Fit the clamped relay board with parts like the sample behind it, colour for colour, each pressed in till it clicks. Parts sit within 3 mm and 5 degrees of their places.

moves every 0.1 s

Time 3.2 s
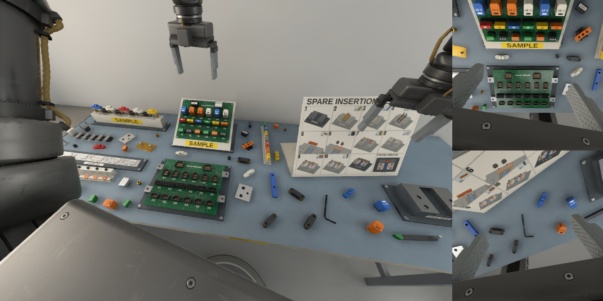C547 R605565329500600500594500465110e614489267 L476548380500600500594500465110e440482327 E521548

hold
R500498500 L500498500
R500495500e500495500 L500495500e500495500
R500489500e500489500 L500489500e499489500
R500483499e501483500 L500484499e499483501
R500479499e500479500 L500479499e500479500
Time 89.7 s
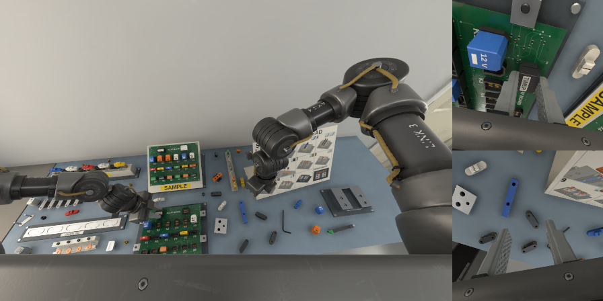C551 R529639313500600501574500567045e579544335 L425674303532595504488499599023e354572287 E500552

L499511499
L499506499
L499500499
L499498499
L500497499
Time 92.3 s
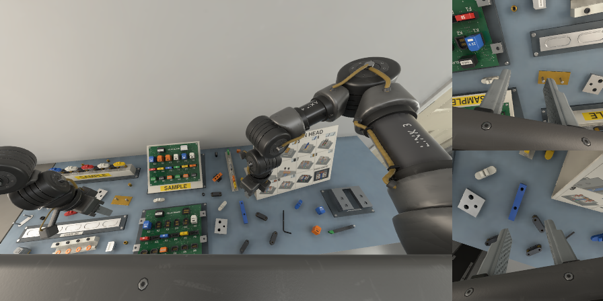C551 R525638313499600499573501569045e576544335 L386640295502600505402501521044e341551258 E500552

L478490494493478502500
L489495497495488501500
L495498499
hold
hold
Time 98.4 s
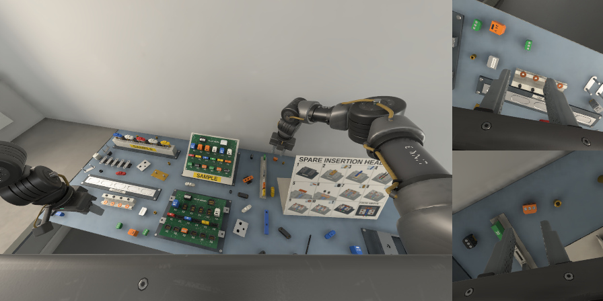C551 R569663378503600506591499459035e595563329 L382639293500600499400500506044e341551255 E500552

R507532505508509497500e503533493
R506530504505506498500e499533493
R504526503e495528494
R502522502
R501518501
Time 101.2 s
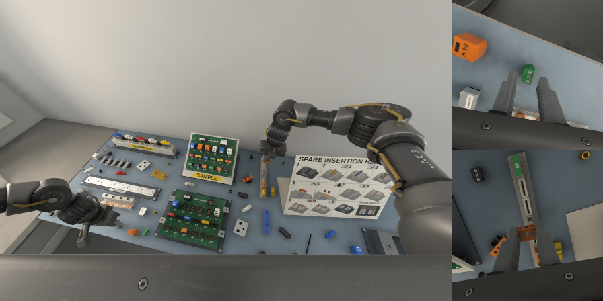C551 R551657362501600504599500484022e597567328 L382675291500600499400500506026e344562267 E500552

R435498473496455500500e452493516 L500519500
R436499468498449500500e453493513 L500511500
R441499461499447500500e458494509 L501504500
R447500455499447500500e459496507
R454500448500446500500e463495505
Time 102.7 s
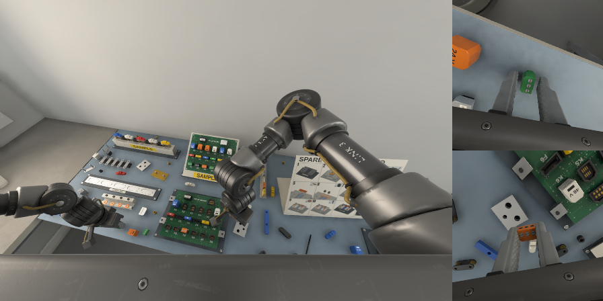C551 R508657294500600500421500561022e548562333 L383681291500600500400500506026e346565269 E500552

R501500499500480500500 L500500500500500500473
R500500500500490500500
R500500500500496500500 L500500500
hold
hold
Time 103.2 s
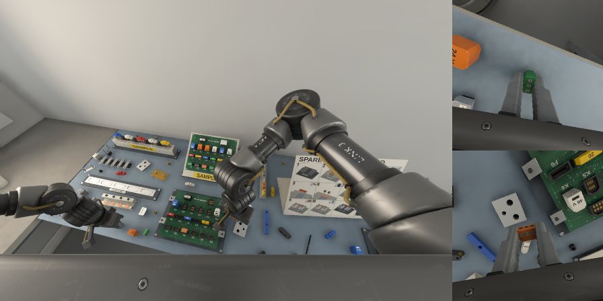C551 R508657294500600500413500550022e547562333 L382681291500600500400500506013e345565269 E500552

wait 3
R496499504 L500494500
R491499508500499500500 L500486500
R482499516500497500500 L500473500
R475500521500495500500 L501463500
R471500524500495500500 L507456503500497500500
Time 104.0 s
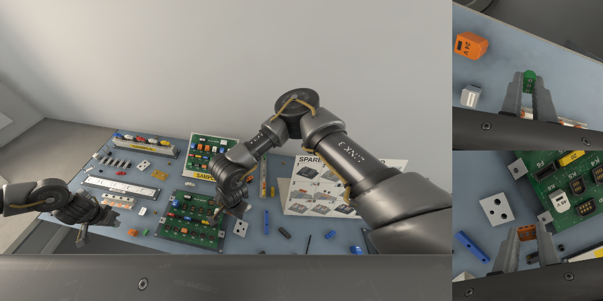C551 R502657299500600500412500547022e545561332 L382672291500600500400500506013e343561264 E500552

R472500523500496500500 L514457507500493500500
R478499519500497500500e488493498 L527465514500487501500
R485499514500497500500 L539477520499482501500
R493500508 L552488527499476500500e527504567
L559496531500473500500e536505576
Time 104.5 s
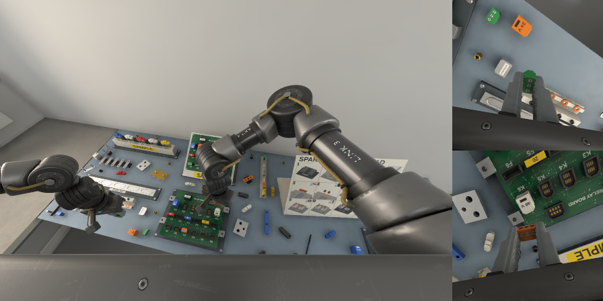C551 R493657308501600499409501542022e540559332 L394657297500600500401500487013e348559278 E500552

L563499532500471500500
L563499531500470500500
L563499530500470500500
L562500530500470500500
L562500531500470500500
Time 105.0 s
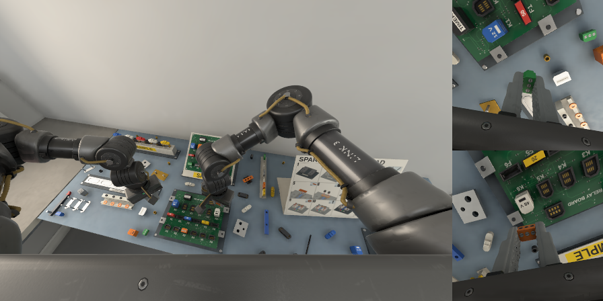C551 R492657308500600499409500542022e540559331 L424657312500600500418500442013e372562311 E500552

L562500531500470500500e560503543
L557499529500473500500e556500535
L548499524501477500500e549495527
L534499517501483499500e536490518
L521500510500489499500
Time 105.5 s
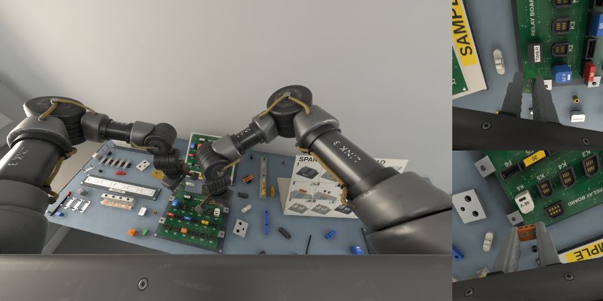C551 R492657307500600499409500542022e539558331 L452657326499600500453500412013e398561327 E500552

L510500505
L503501501500498500500
hold
hold
hold
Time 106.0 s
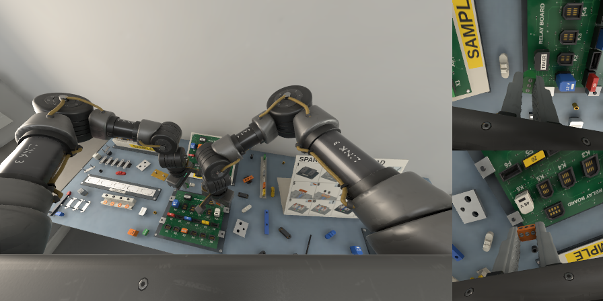C551 R492657307500600499409500542022e540559331 L455657328500600500458500409013e401561328 E500552

B497500505
L500499500 B488500518
L499499499 B475499537
B465498553
B461498560
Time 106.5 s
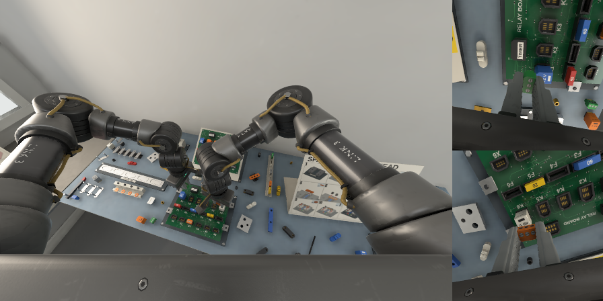C552 R492657307500600499409500542022e539558329 L454657327499600499458499409013e400560326 E500552

R497498494 L497498494 B462498556
R500499500501500500500 B468499546
R504501504 L504501503 B480499530
L505501505 B493500511
hold
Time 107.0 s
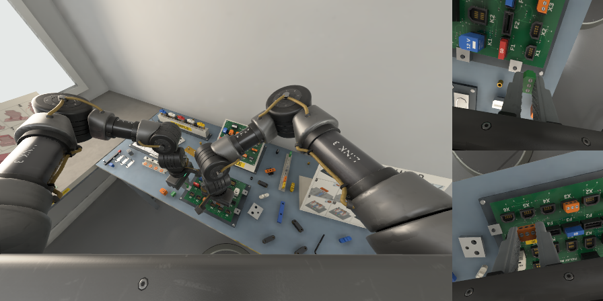C551 R492656308501600501409500542022e540559333 L455657328500600501458501409013e401561330 E500552

hold
hold
R499499497
hold
L501500500
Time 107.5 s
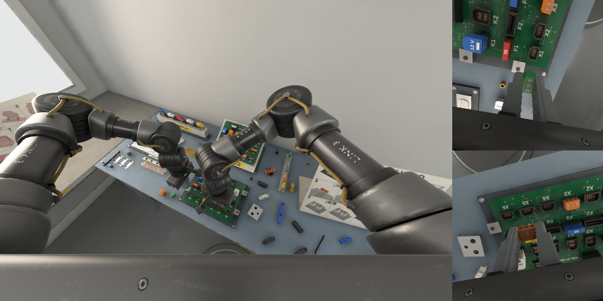C551 R492657308500600500409500542022e540559332 L455657328500600500458500409013e401561329 E500552

hold
hold
hold
hold
R500504499
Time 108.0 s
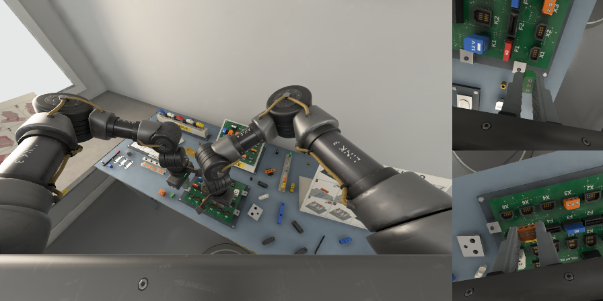C551 R492657308500600500409500542022e540559331 L455657328500600500458500409013e401561328 E500552

R501509501
R502515501
R502518502
R501518501
R500515500
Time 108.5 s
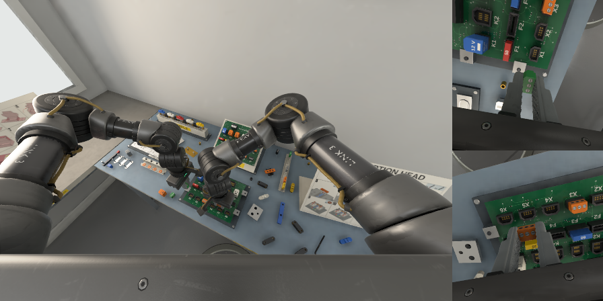C551 R493664308500600500409500542022e540564331 L455657328500600500458500409013e401561328 E500552

R500509499
hold
hold
hold
R500504500497500502500
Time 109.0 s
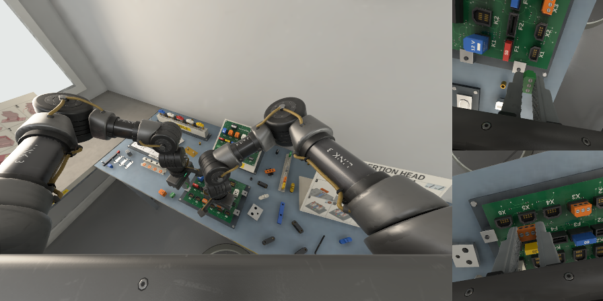C551 R493666308500600500409500542022e540566330 L455657328500600500458500409013e401561328 E500552

R499509499493500504500
R500513499491500505500
R500513499491500505500
R500513499494500503500
R500514499
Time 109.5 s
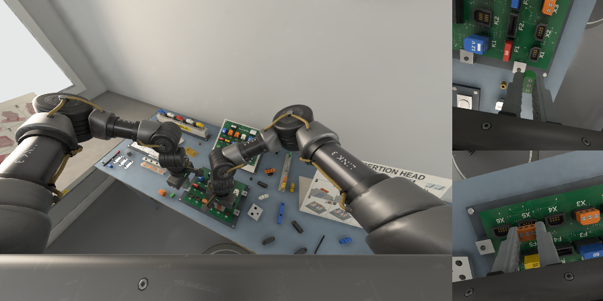C551 R492672307494599488409500542022e547572331 L455657328500600500458500409013e400561328 E500552

R499515499
R500516500
R500513500
R501514500
hold
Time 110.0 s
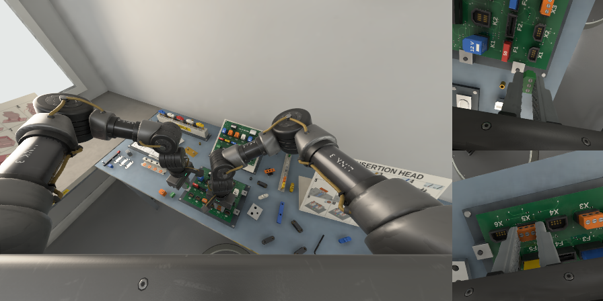C551 R492675308494599488409499542022e546574331 L454657328500600500458500409013e400561329 E500552

hold
R501511500
R501507500
R501502500
R501497500
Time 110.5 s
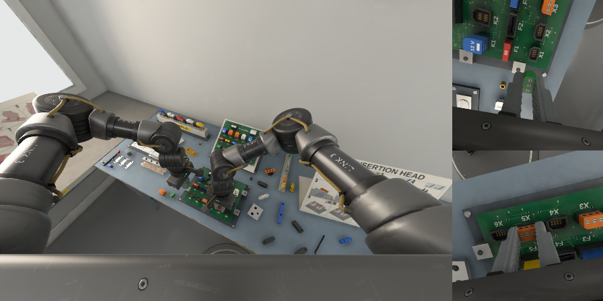C551 R492674307494599487409500542022e547574330 L455657328500600500458500409013e401561328 E500552

hold
R500496500
hold
hold
hold
R500496500500500500510
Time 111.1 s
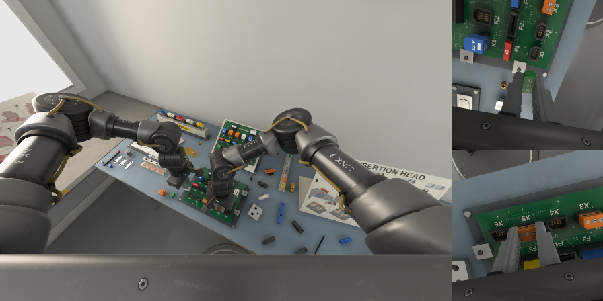C551 R492674307494599487409500542022e547574330 L455657328500600500458500409013e401560328 E500552

hold
hold
hold
R501500500 L501501499
R501497500501500499500 L502504497
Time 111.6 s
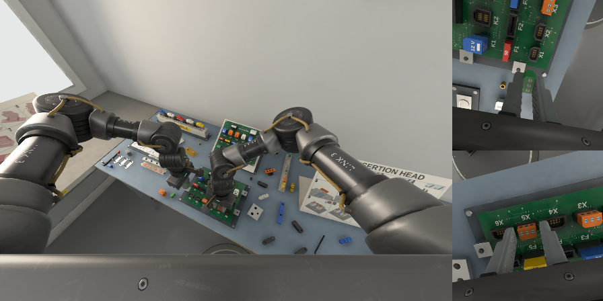C551 R492673308494599487409500542032e547573331 L455657328500600500458500409013e401561328 E500552

R501491501502500499500e496489502 L505508494
R502479501502500499500 L506514491
R506468503502500499513 L506520491
R517465507502500499500 L504521494
R529470513502500499500 L503517498
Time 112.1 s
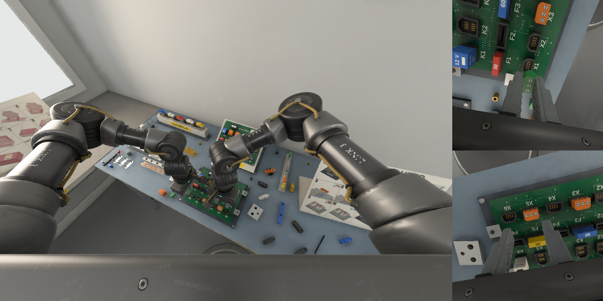C551 R497661310495600491409499542045e549564333 L457665324500600500458500409013e404567329 E500552

R544480520502500499500 L501510500
R555490525502499499500 L501504500
R562497527502499498500e558486502
R564500528e558486498
R565500529502499498500
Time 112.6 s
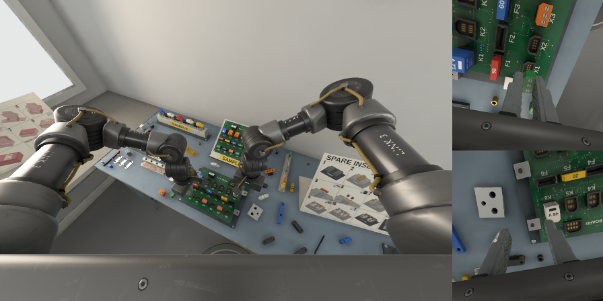C551 R524657322497600494409500541045e573556335 L457667324500600500458500409013e404569328 E500552

R564500529
R564500529502499499500
R564500528502499499500
R559500526503499499500
R551500523
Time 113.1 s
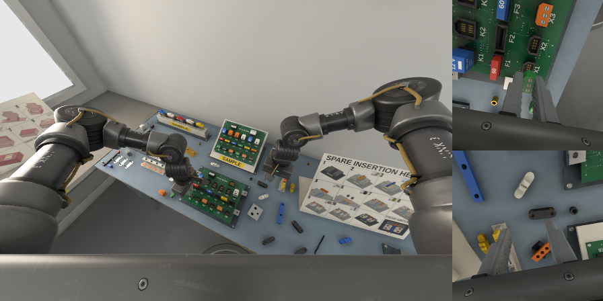C551 R554657335499600498408500540045e601552328 L457667324500600500458500409013e404569328 E500552

R536499517502500499500
R524500511502500498500e518502491
R512500505e511507494
Re506505497
hold
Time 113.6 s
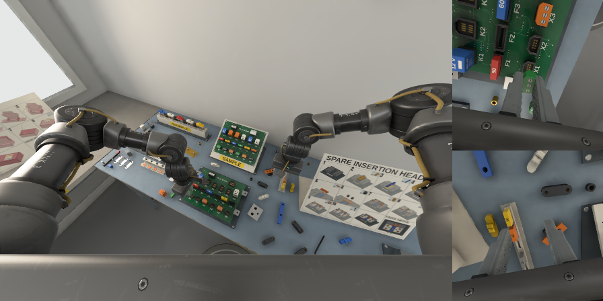C551 R563657339500600500408500540045e610552324 L457667324500600500458500409013e404568328 E500552

hold
hold
hold
R500500500 L499509500
L499518500
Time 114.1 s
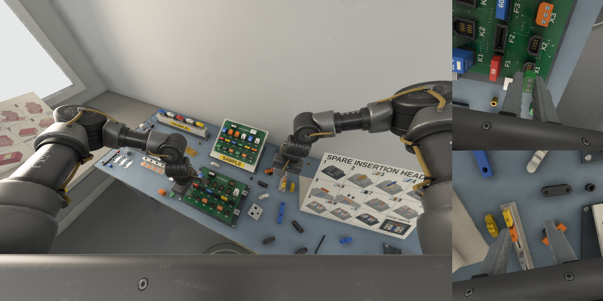C551 R562656339501600500408501540045e609551324 L457668324500600500458500409013e404569328 E500552

L499521500
L499517500
L499516500
L500515500
L500514500
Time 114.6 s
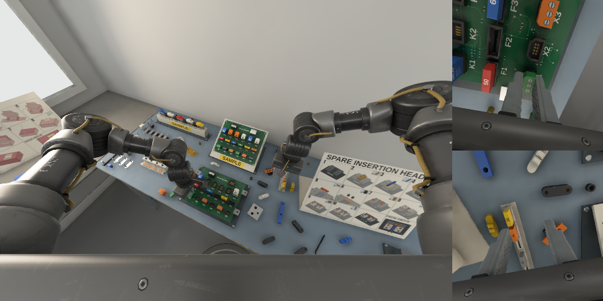C551 R562656340501600500408501540045e609551324 L457674325500600500458500409013e404575327 E500552

L500515500e502507498
Le502507498
hold
L499512500
L499508500
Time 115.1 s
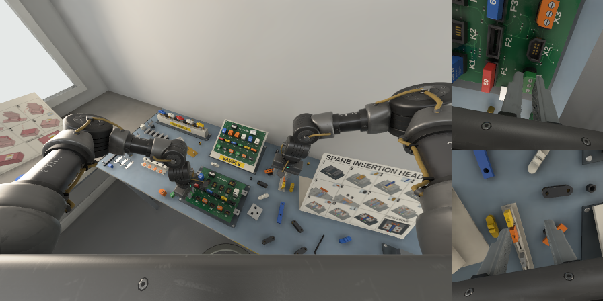C551 R562657340501600500408501540045e609552325 L457675325500600500458500409013e404575328 E500552

L499503500
L499498500
L500497500
hold
hold
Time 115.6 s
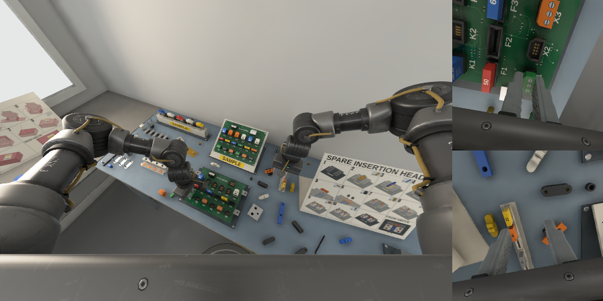C551 R563657339501600500408501540045e609552324 L457674324500600500458500409013e404575326 E500552

hold
hold
L500497500500500500510
hold
hold
hold
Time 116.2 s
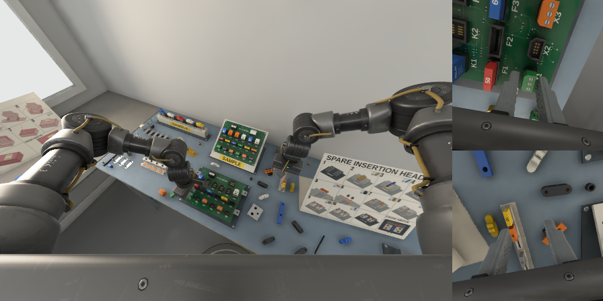C551 R563657339501600500408501540045e609552324 L457674324500600500458500409023e404574327 E500552

L499499499
L500495500
L500488500
L499476499500498499500
L497465498500494499500
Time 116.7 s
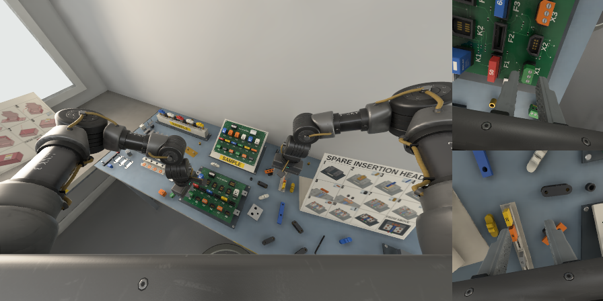C551 R562657339501600500408501540045e609552324 L457667324501600500459500409023e403571327 E500552

L492464497500484500500e489472502
L486470495500473500521
L479482493500460500500
L474492491499450500500
L472499490499445500500
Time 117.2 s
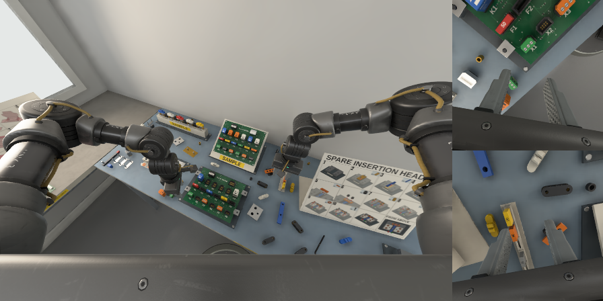C551 R562657339501600500408501540045e609552324 L448657321501600500517500402044e394563325 E500552

L472500490500445500500e473502485
L474500491500448500500e476498486
L477500492500454500500e478500486
L483500494500466500500e484501489
L489500496500479500500
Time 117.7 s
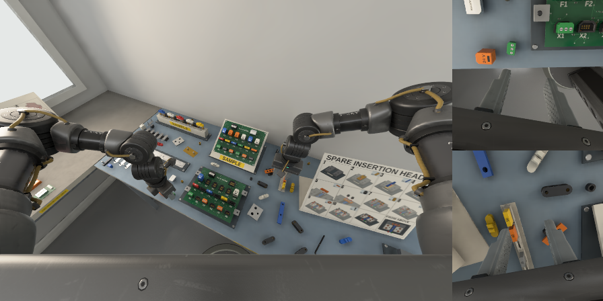C551 R563657339501600500408501540045e609552324 L437657317500600501579500439044e382563318 E500552

L495500499500489500500
hold
L500500500
hold
hold
R503503499500500500478
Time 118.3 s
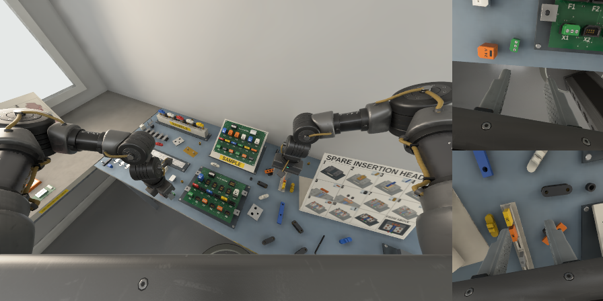C551 R562657339501600500408501540045e609552324 L436657317500600501583500444044e381563317 E500552

R506507498
R512514497499499498500
R516519496
R518523494499500497500
R517525495
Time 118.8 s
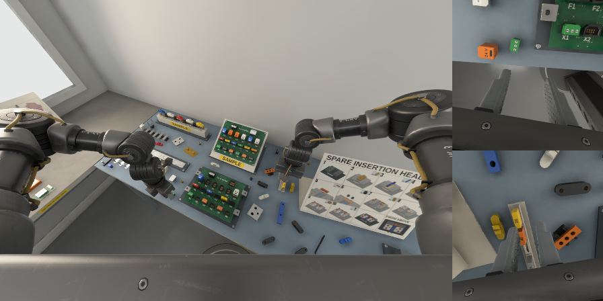C551 R567663338503600499408503539023e611556323 L436657317500600501583500444044e381563317 E500552

R512526496499500498500
R508525498
R503521498
R502517499
R500511500e503512496
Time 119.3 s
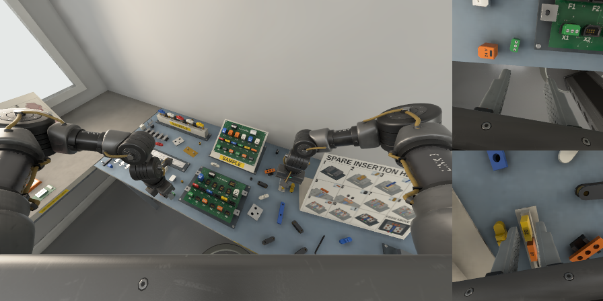C551 R572674337505600498408505539023e611564322 L436657317500600501583500444044e381563317 E500552

R500507499e504513495
R500504500e504508496
Re501502499
R500500500
R500499500500500500477
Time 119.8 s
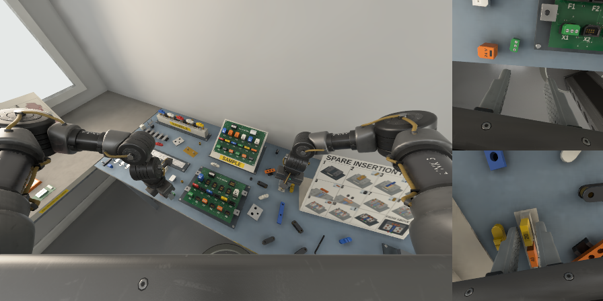C551 R572677337505600498408505539023e611568321 L436657317500600501583500444044e381564317 E500552

hold
hold
hold
hold
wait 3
R498495501 L498500504500502500500
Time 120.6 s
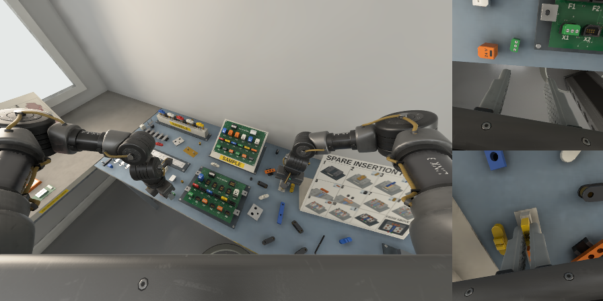C551 R572677337505600498408505539008e612568321 L436657317500600501583500444044e381564317 E500552

R496488502 L496500508499504500500
R493476503501500501500 L495499511499505500500
R488467504501499501500 L495499510499505500500
R479461503501495503500
R469463500501490503500 L499500503
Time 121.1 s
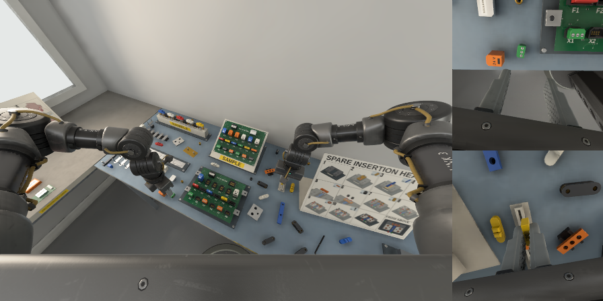C551 R567665338503600499407503537008e612560322 L434657321500600499579499439044e380563316 E500552

R457472495501483503500
R448483491500477502500e464489519 L500500500
R440492487500472501500e450496522
R435497485500469500500e442499522
R433500483500467500500e437502519
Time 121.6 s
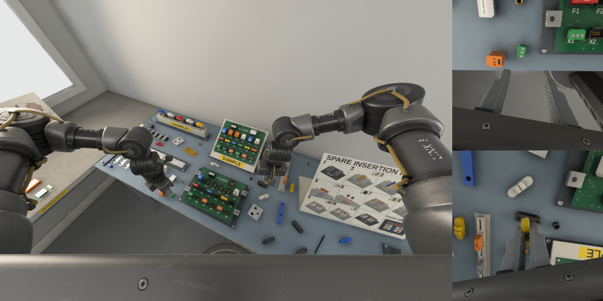C551 R545657335500600501400500504008e594556330 L434657321500600499579500439044e379562317 E500552

R433500482500467500500
R435500482500467500500
R434500483500467501500
R435500483500468501500
R435500484500468500500
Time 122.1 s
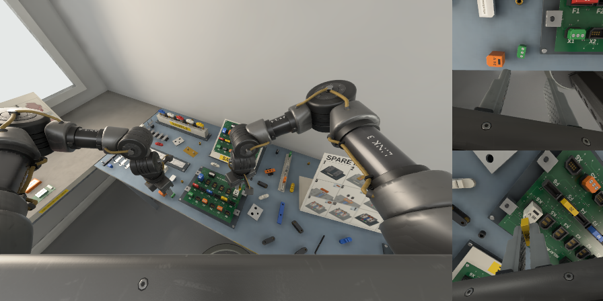C551 R513657326500600500413500450008e562557335 L434657321500600499579500439044e380562317 E500552

R441499485500471500500e437498493
R449499487500475500500e446496491
R463499490500482501500
R477500494500488501500
R489500497500494501500
